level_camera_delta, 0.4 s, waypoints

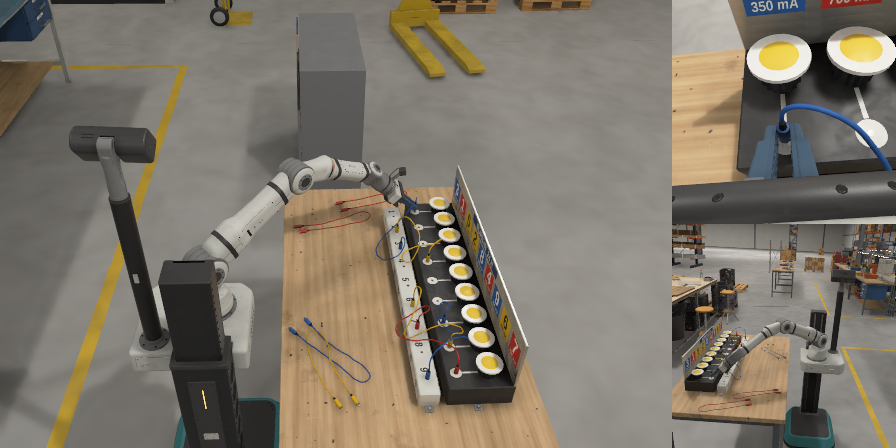R 308 1374 1878, 75 66 4, 5 0 -100, 12. Base. Camera 1480, 1 62 79, 100 -1 0

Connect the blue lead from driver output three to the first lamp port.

R500518501500500500489
